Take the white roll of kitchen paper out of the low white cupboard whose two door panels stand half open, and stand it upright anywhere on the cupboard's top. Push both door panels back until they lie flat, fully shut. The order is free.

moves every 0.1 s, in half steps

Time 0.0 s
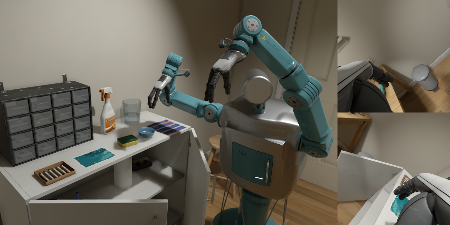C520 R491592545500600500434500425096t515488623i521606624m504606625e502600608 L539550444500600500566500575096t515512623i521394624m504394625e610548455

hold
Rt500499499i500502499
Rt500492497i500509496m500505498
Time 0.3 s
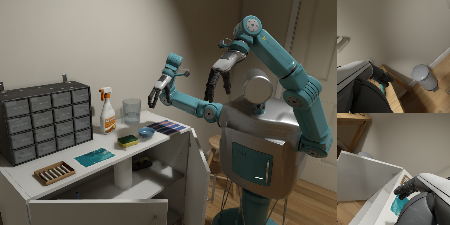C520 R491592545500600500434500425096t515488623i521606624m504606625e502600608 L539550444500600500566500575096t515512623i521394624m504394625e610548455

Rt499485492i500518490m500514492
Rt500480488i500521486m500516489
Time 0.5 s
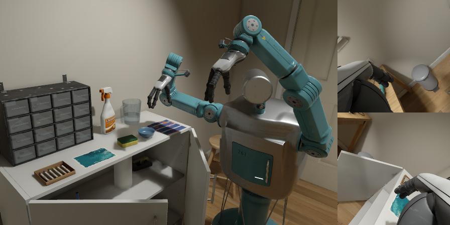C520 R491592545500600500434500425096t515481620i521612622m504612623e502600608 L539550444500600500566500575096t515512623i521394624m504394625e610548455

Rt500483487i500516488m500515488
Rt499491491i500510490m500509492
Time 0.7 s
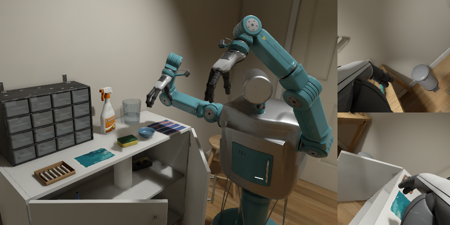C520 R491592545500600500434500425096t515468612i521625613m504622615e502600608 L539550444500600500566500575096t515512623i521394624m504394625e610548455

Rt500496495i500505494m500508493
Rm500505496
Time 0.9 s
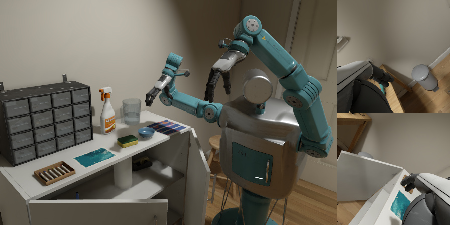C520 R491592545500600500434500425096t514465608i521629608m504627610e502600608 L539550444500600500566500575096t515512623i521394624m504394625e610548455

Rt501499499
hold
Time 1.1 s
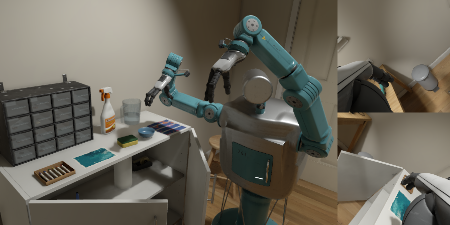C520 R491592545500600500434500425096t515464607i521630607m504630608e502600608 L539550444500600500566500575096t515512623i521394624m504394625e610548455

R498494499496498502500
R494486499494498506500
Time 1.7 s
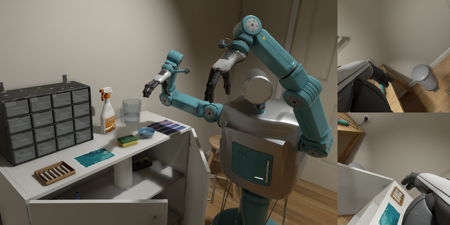C520 R487583544487598486439481423096t515464607i521630607m504630608e502600608 L539550444500600500566500575096t515512623i521394624m504394625e610548455

R476436504473492528500
R473424509472492534500
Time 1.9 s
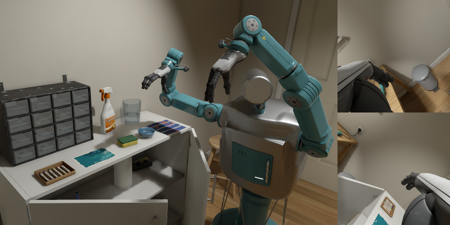C520 R484576544478594476444468423096t515464607i521630607m504630608e502601608 L539550444500600500566500575096t515512623i521394624m504394625e610548455

R473414517470494541500
R473404528467494546500
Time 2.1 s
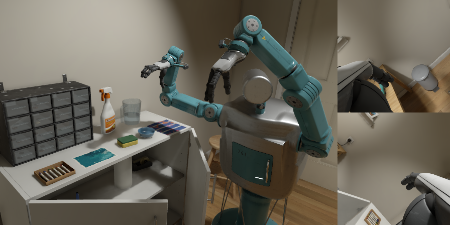C520 R481566546464587465452451427096t515464607i521630607m504630608e502601608 L539550444500600500566500575096t515512623i521394624m504394625e610548455

R474396538467496550500e498508499
R477388549468500553500e494506491 Le500500500
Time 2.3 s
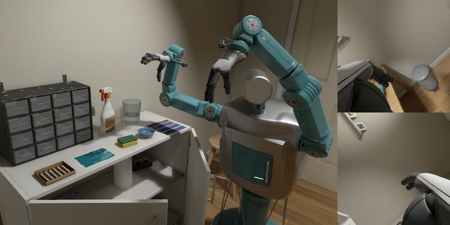C520 R477554550450574455464435433096t515464607i521630607m504630608e502602608 L539550444500600500566500575096t515512623i521394624m504394625e610548455

R482384564465506556500
R485372582464510562500
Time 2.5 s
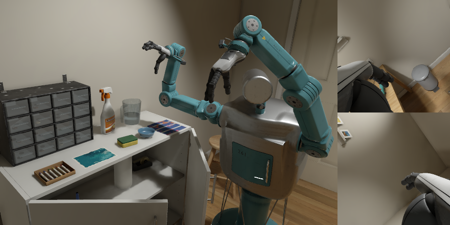C520 R475541557436556448477421443096t515464607i521630607m504630608e502602608 L539550444500600500566500575096t515512623i521394624m504394625e610548455

R489378599462514561500e494504491 Le500500500
R489394613459520552500e488508485
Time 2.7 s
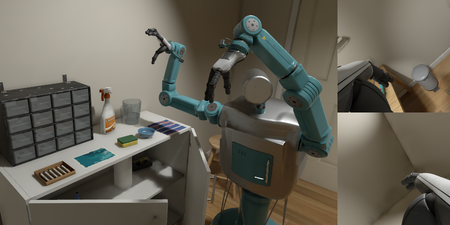C520 R473528567423534445492411455096t515464607i521630607m504630608e501602607 L539550444500600500566500575096t515512623i521394624m504394625e610548455

R483414635448520539500e476514471
R469442650435516519500e465512453
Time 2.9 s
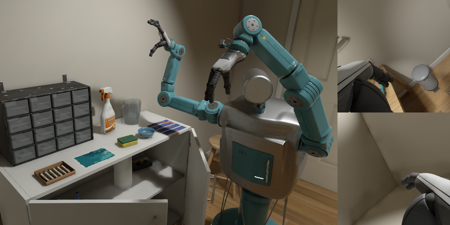C520 R471518582417514446501403474096t515464607i521630607m504630608e499603605 L539549444500600500566500575096t515512623i521394624m504394625e610548455

R446478652421506499500e456514431
R425512637413492482500e452500414
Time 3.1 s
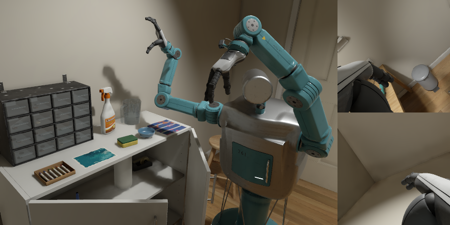C520 R465517598417500444498400504096t515464607i521630607m504630608e495605598 L539550443500600500566500575096t515512623i521394624m504394625e610548455

R407538610409476468500e455490402
R397552568413462463500e462476397
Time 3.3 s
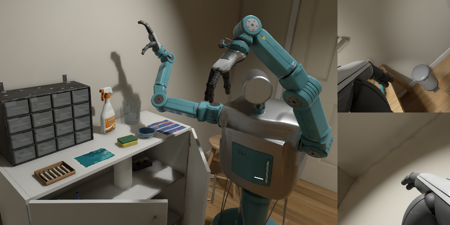C520 R455521608423490437484407534096t515464607i521630607m504630608e490604589 L539549444500600500566500575096t515512623i521394624m504394625e610548456

R391556525421454461500e472466401
R395550485430450462500e481456401
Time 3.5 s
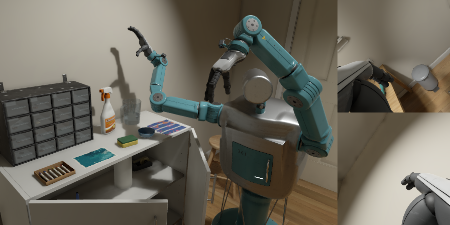C520 R444526609433481428465423553096t515464607i521630607m504630608e487600578 L539550444500600500566500575096t515512623i521394624m504394625e610548455

R404538453439448462500e490452409
R417524428449446464500e500448416
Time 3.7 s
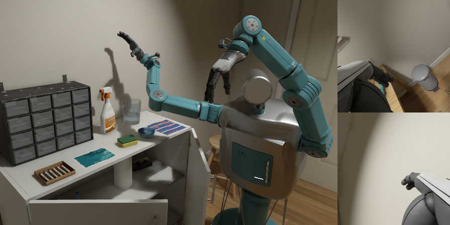C520 R435529603445473421445441559096t515464607i521630607m504630608e486595569 L539550444500600500566500575096t515512623i521394624m504394625e610548456

R433510414459448470500e507442427
R449498410467452473500e512444439
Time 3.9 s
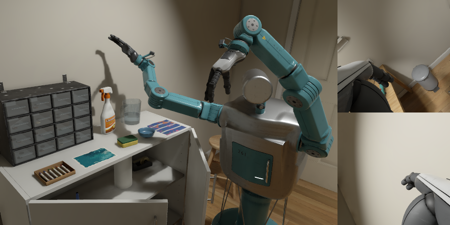C520 R430529594458466416429455554096t515464607i521630607m504630608e487589561 L539549444500600500566500575096t515512623i521394624m504394625e610548456

R464490410474456477500e514452447
R477484418483462482500e518454459
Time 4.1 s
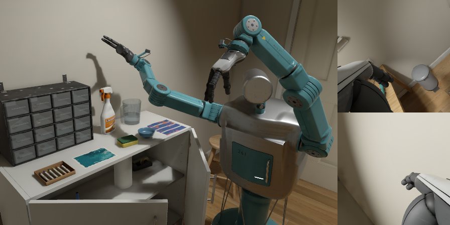C520 R427528585468461413418465546096t515464607i521630607m504630608e489584556 L539550444500600500566500575096t515512623i521394624m504394625e610548455

R488482432488470485500e516460470
R492484448492478490500e513476475
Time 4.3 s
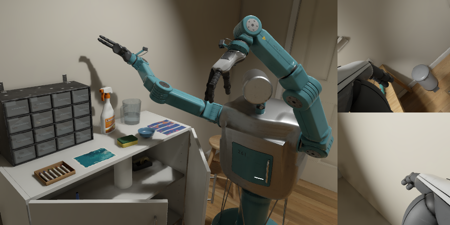C520 R426526578475459412412470538096t515464607i521630607m504630608e490579552 L539550444500600500566500575096t515512623i521394624m504394625e610548456

R496490465494486494500e508486484
R501494484498494496500e504490493
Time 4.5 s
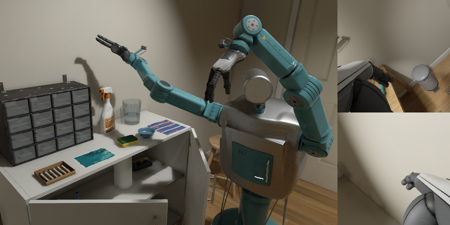C520 R426524575479458412410472535096t515464607i521630607m504630608e491577550 L539549444500600500566500575096t515512623i521394624m504394625e610548455

hold
hold
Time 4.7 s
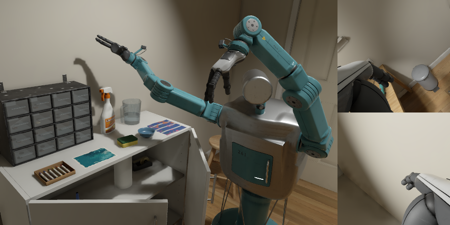C520 R426524574478459412410473535096t515464607i521630607m504630608e492577550 L538550443500600500566500575096t515512623i521394624m504394625e610548456

hold
R501500503
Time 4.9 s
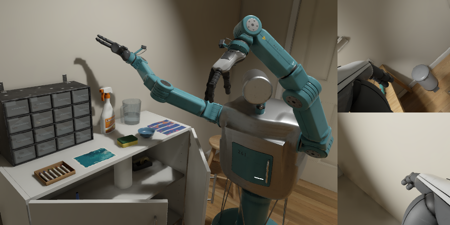C520 R426524575478458412410473535096t515464607i521630607m504630608e492577550 L539549444500600500566500575096t515512623i521394624m504394625e610548456

R499504497
R496518479497496493500
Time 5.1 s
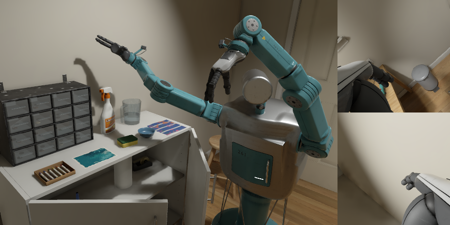C520 R426525574478458412410473535096t515464607i521630607m504630608e492577550 L539550444500600500566500575096t515512623i521394624m504394625e610548456

R497532458493494489500
R494550433490490482500
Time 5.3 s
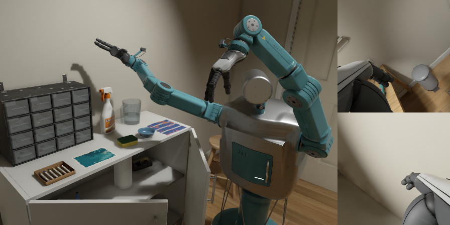C520 R426529569478457413408479533096t515464607i521630607m504630608e492579545 L539549444500600500566500575096t515512623i521394624m504394625e610548456

R492564418487488476500
R492570410484486472500
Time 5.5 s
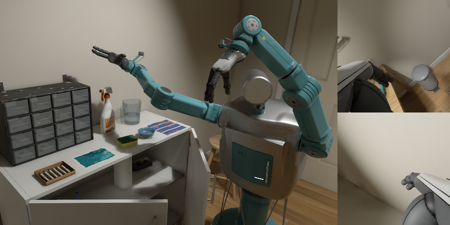C520 R425536560478454414405490530096t515464607i521630607m504630608e493582537 L539550444500600500566500575096t515512623i521394624m504394625e610548456

R493570409484486472500e528526416
R491572408484486472500e534520422
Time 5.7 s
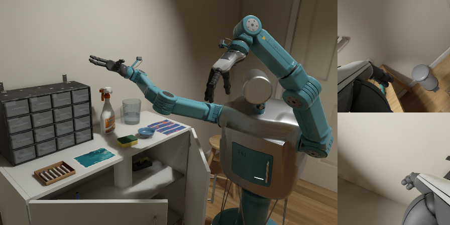C520 R424542553478452415404499526096t515464607i521630607m504630608e496585528 L539549444500600500566500575096t515512623i521394624m504394625e610548456

R490572409483486471500
R490572409483486471500
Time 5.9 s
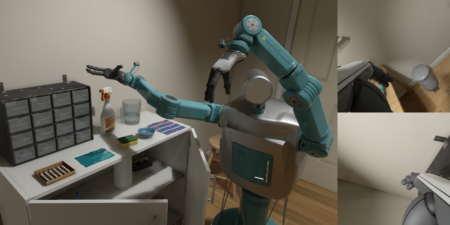C520 R423551541476448418403514520096t515464607i521630607m504630608e500587520 L539549444500600500566500575096t515512623i521394624m504394625e610548456

R493572409484484469500
R493570409484484469500
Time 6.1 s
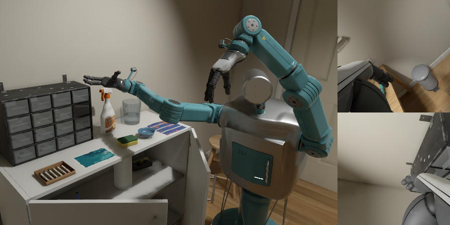C520 R422559531475446420404526513096t515464607i521630607m504630608e504590513 L539550444500600500566500575096t515512623i521394624m504394625e610548455

R492570410484484469500
R492570410482484468500
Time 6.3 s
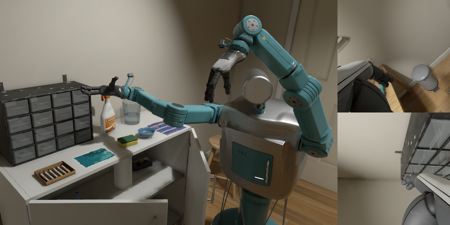C520 R421566522473444422407537506096t515464607i521630607m504630608e508592508 L539550444500600500566500575096t515512623i521394624m504394625e610548455

R492572410482486468500
R494570410482486468500
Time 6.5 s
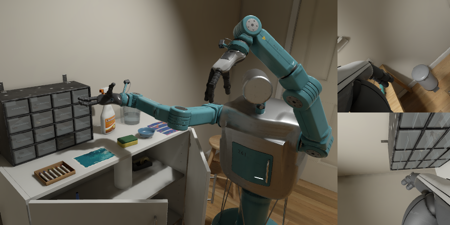C520 R420574512470442424412548498096t515464607i521630607m504630608e512594504 L539550444500600500566500575096t515512623i521394624m504394625e610548455

R494570410482484468500
R492570410482484468500e527504479
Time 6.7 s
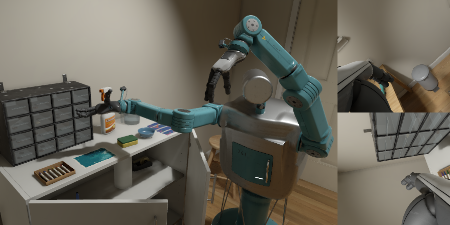C520 R420579505468441426417555492096t515464607i521630607m504630608e516595501 L539550444500600500566500575096t515512623i521394624m504394625e610548456

R491570412484486469500e524480487
R493570411484486469500e519460495
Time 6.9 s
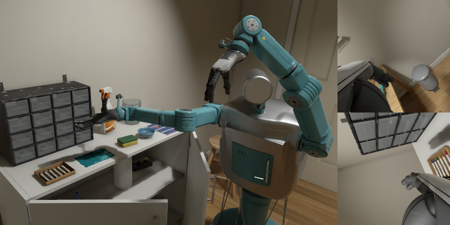C520 R419588494464440429426565482096t515464607i521630607m504630608e518594499 L539550444500600500566500575096t515512623i521394624m504394625e610548455

R494570410484486469500e510456504
R493574411486488470500e497460512
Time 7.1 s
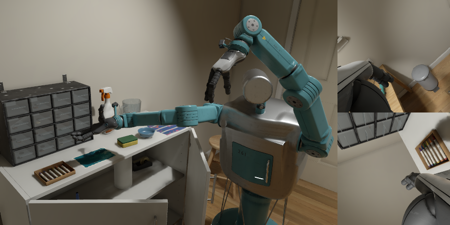C520 R418596484461439431435571474096t515464607i521630607m504630608e519590499 L539550444500600500566500575096t515512623i521394624m504394625e610548455

R493578416487490471500e488466519
R494580421490492470500e482476522
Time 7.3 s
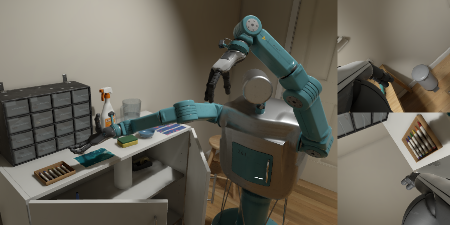C520 R417602478459440432441575469096t515464607i521630607m504630608e518586501 L539550444500600500566500575096t515512623i521394624m504394625e610548455

R495584424494494468500e476486523
R494590433498496468500e473494525
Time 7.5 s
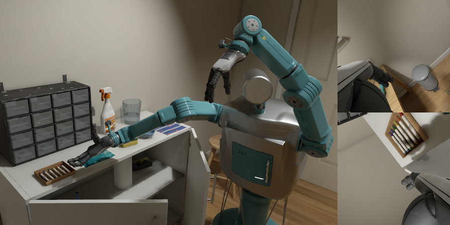C520 R417614468452443433453581465096t515464607i521630607m504630608e516585503 L539550444500600500566500575096t515512623i521394624m504394625e610548455

R495596443503500472500e468506525
R497602456510506473500e475514518
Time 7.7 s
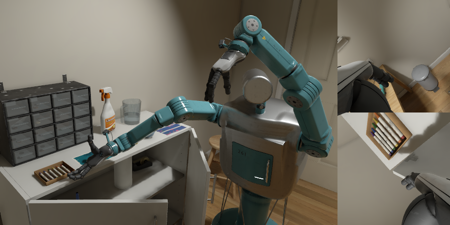C520 R416624462447449432461586466096t515464607i521630607m504630608e512585506 L539549444500600500566500575096t515512623i521394624m504394625e610548455

R498604468515510472500e485528502
R498604487522514476500e499534490
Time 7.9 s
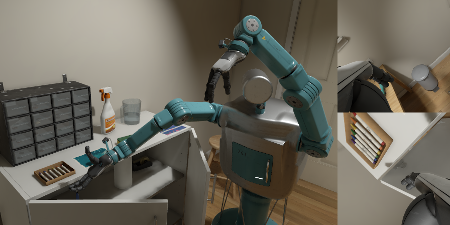C520 R415635459439459432468591473096t515464607i521630607m504630608e511588507 L539550444500600500566500575096t515512623i521394624m504394625e610548455

R499600502529518480500e507532485
R501592514531520484500
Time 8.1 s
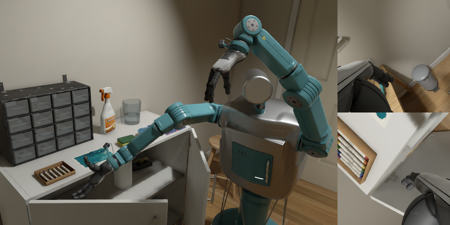C520 R415644460434467432472594482096t515464607i521630607m504630608e511592505 L539550444500600500566500575096t515512623i521394624m504394625e610548455

R501580524532520487500
R501572533531522491500
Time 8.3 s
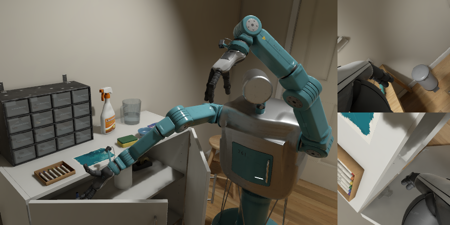C520 R415655463426481435476597498096t515464607i521630607m504630608e512595503 L539550444500600500566500575096t515512623i521394624m504394625e610548455

R503566537532522494500
R505562541535522493500
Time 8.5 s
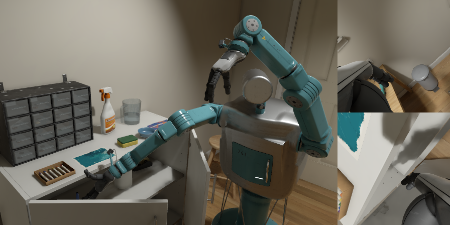C520 R415662467421490439478597512096t515464607i521630607m504630608e514598501 L539550444500600500566500575096t515512623i521394624m504394625e610548455

R506558544535520493500
R508554547532520494500
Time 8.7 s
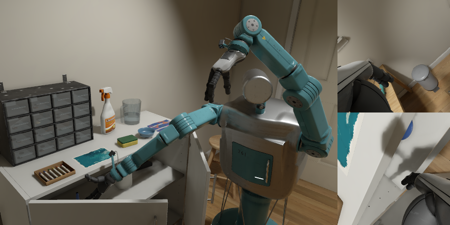C520 R416669472417499444482595525096t515464607i521630607m504630608e516601499 L539549444500600500566500575096t515512623i521394624m504394625e610548455

R512552550532522494500
R515548552534522495500
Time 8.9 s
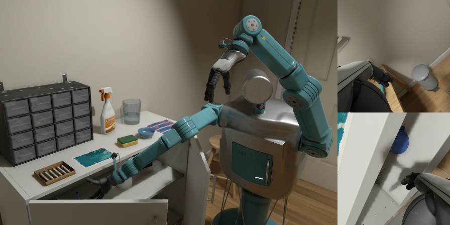C520 R417674478413507451486592538096t515464607i521630607m504630608e518605498 L539550444500600500566500575096t515512623i521394624m504394625e610548455

R516546554534522495500
R518544558532522494500
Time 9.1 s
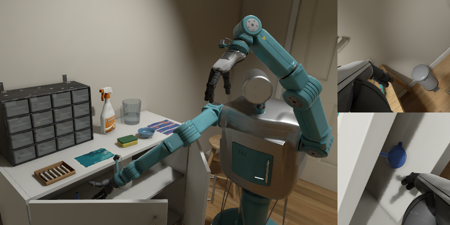C520 R418679484410514459491586550096t515464607i521630607m504630608e521608496 L539550444500600500566500575096t515512623i521394624m504394625e610548455

R522542560532522494500
R526540565532522494500
